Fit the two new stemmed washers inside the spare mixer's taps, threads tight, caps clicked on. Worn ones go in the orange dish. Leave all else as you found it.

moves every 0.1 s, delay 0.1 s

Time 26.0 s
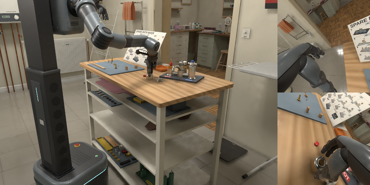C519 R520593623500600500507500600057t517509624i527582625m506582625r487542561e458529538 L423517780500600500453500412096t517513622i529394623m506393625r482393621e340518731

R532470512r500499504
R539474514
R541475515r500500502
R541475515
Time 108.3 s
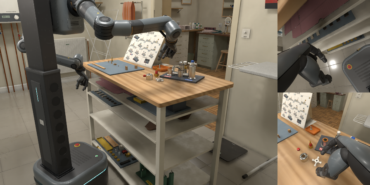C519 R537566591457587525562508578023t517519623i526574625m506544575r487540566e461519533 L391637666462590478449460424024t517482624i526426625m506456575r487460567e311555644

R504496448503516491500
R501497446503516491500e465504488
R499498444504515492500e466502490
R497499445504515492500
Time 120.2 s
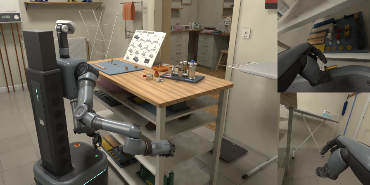C519 R537663493542578547589456494023t517519623i526574625m506544575r487540566e429628528 L417755650501599486466487407012t517474623i525433624m506456574r487460567e366652694

Lt500508502i501493502m500500502r500500501
Lt499507501
Lt500509502i501492502
Lt500497500i500503500
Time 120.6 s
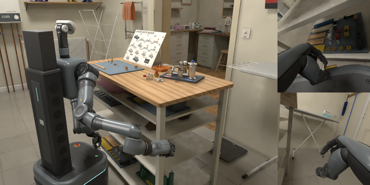C519 R537663493542578547589456494023t517519623i526574625m506544575r487540566e429628528 L417754649502599486466488407013t517474623i525433625m506456575r487460566e366652694

Lt500493500i499506500
Lt500492500i500507500
Lt500495500i500506500
Lt500495500i500506500
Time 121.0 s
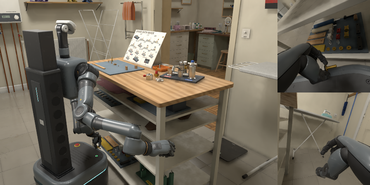C519 R537663493542578547589456494023t517519623i526574625m506544575r487540566e429628528 L417754650502599486466488407007t517470624i525437625m506456575r487460567e366652694

Lt500498499i500504499
Lt501494498i500507497m500500497r500500498
Lt501493498r500500497
Lt501491498i499508498m500500497
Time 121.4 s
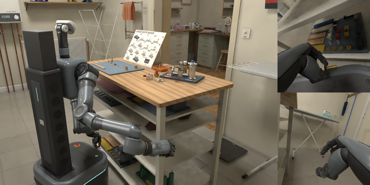C519 R537663493542578547589456494023t517519623i526574625m506544575r487540566e429628528 L417754650502599486466488407006t516470624i525439625m506456575r487460566e366652694

Lm500500497r500500497
Lm500500497r500500497
hold
Lm500500497r500500497
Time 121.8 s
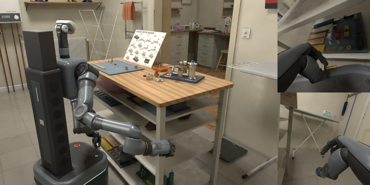C519 R537663493542578547589456494023t517519623i526574625m506544575r487540566e429628528 L416754650502599486466488407005t516469624i525439625m506456570r487460562e366652694

L500498500
L499490500m500500497r500499498e493500505
L495482503499501501500e483500511
L485480507496504504500e473497521
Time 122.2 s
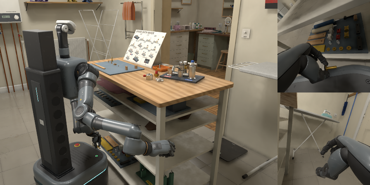C519 R537663493542578547589456494023t517519623i526574625m506544575r487540566e429628528 L416753650502599486466488407005t516469624i525439625m506456567r487459559e365652695

L475481512494508506500t503492498m500499499r500499499e472490530
L467482517493510507500e476480538
L466484517492510507500e480475537
L473489513493508506500e485479528
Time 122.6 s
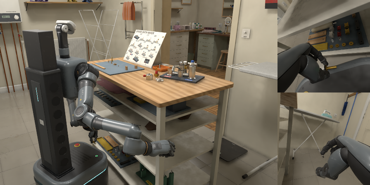C519 R536663493542578547589456494023t517519623i526574625m506544575r487540566e429629528 L406744654492597479457478412005t516469624i525439626m506455565r487458558e354647707

L482493509496506504500
L491496504498503502500
hold
hold
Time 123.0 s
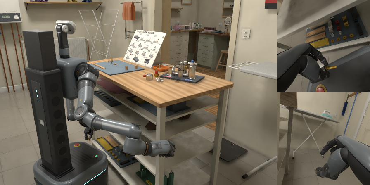C519 R537663493542578547589456494023t517519623i526574625m506544575r487540566e429629528 L397740658484595473451469419005t517469624i525439626m506455565r487458558e349641716

hold
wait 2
R500498500 L500498500
R500495500e499495501 L500495500e501494500
R500491500e500491501 L500491501e501490500
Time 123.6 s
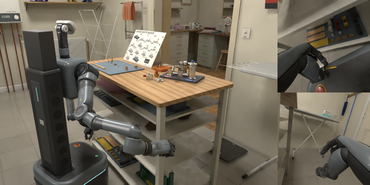C519 R537663493542578547589456494023t517519623i526574625m506544575r487540566e429629528 L397740658484595473451469418005t517469624i525439626m506455565r487458558e349641716

R500488500e500488501 L500488500e500487499
R500485500e499485501 L500486500e500485499
R500482500e499482500 L500483500e500482499
R500480500e499480500 L500479500e500480500
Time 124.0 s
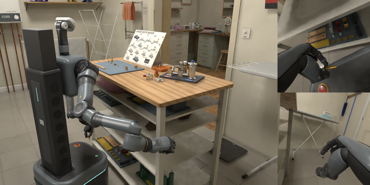C519 R537656493542578547589455494023t517519623i526574625m506544575r487540566e429621528 L397734658484595473451469418005t517469624i525439626m506455565r487458558e349633716

R500477500e498480500 L500476500e499479501
R500475500e498480499 L500475500e499479502
R499478500e498480500 L500478500e499480501
R500481501e499481500 L500481501e500480500
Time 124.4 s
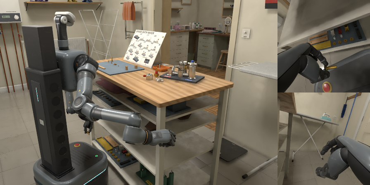C519 R536648493542578547589456494023t517519623i526574625m506544575r487540566e429614528 L397725658484595473451469418005t517469624i525439626m506455565r487458558e349626716

R500482501e500481501 L500482500e500481499
R500479500e500480500 L500480500e500480500
R500480500e500480500 L500481500e500480500
R500480500e500480500 L499481500e500480500
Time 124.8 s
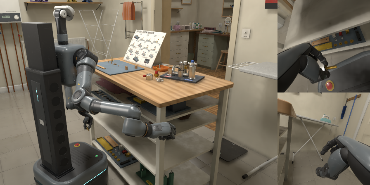C519 R536639493542578547589456494023t517519623i526574625m506544575r487540566e429606528 L397716658484595473451469418005t517469624i525439626m506455565r487458558e349618716

R500479500e500480500 L499479500e500480500
R500480500e500481500 L500480500e500480500
R500482500e500481500 L500481500e500481499
R500482500e500481500 L500481500e500481499
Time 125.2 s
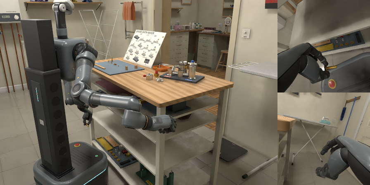C519 R536630493542578547589456494023t517519623i526574625m506544575r487540566e429597528 L397707658484595473451469418005t517469624i525439626m506455565r487458558e349609716

R500481500e500481500 L500481500e500481500
R500480500e499481500 L500481500e501481500
R500481500e499482500 L500481500e500481500
R500480500e499481500 L500480500e500481500
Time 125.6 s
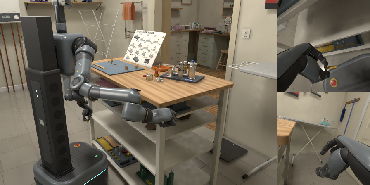C519 R536622493542578547589456494023t517519623i526574625m506544575r487540566e429589528 L397699658484595473451469418005t517469624i525439626m506455565r487458558e349601716

R500482500e500482501 L500483500e500482499
R500482500e500482501 L500483500e500481499
R500481500e500481501 L500481500e500480500
R500481500e499480500 L500480500e500480500
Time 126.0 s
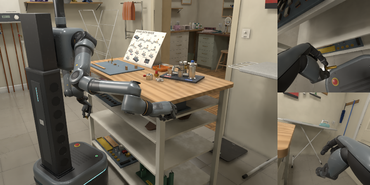C519 R537613493542578547589456494023t517519623i526574625m506544575r487540566e429580528 L397691658484595473451469418005t517469624i525439626m506455565r487458558e349592716

R500481500e499480500 L500480500e500480500
R500480500e499481500 L500480500e500480500
R500480500e499481500 L500481501e500481500
R500480500e499481500 L500481500e500481500
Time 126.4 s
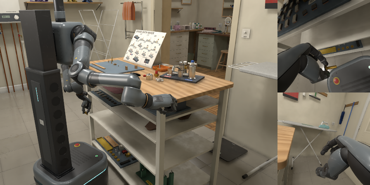C519 R537604493542578547589456494023t517519623i526574625m506544575r487540566e429570528 L397681658484595473451469418005t517469624i525439626m506455565r487458558e349582716

R500481500e500482501 L500481500e500481500
R500481500e500482501 L500481500e500481499
R499482500e499481501 L500482500e500481499
R499481500e499480500 L500480500e500480499
